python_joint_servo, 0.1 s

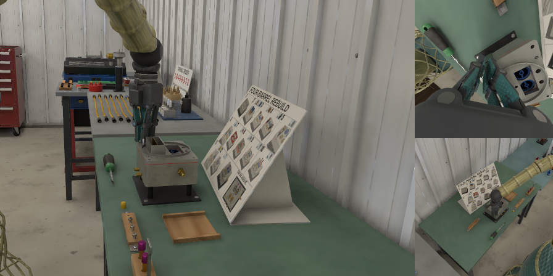R joints 133 41 44 124 -70 -62 23, 597 -170 128, 0 -1 -100, 67 -74 0, 8. Torso joints 587. Base. Camera 447 -1247 413, 29 92 -26, 96 -28 6
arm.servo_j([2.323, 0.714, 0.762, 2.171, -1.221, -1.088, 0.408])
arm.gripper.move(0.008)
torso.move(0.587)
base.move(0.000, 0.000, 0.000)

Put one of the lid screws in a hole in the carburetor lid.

arm.servo_j([2.321, 0.714, 0.760, 2.173, -1.224, -1.084, 0.411])
arm.gripper.move(0.023)
